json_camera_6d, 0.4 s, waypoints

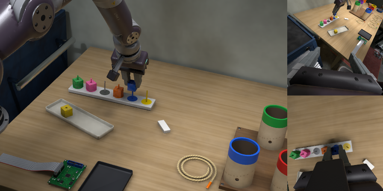R -32 -44 1381, 7 56 82, 95 21 -22, 24. L -488 -66 1184, 75 45 49, 24 51 -83, 94. Camera 782, 6 -84 -54
{"right": {"position": [-0.032, -0.044, 1.381], "rotation": [0.294, -0.799, 0.524, 0.953, 0.206, -0.220], "gripper": 0.024}, "left": {"position": [-0.488, -0.066, 1.184], "rotation": [0.622, -0.733, -0.277, 0.237, 0.513, -0.825], "gripper": 0.094}}

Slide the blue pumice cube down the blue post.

{"right": {"position": [-0.033, -0.022, 1.395], "rotation": [0.294, -0.800, 0.523, 0.953, 0.205, -0.221], "gripper": 0.020}, "left": {"position": [-0.488, -0.066, 1.184], "rotation": [0.621, -0.733, -0.277, 0.237, 0.513, -0.825], "gripper": 0.094}}
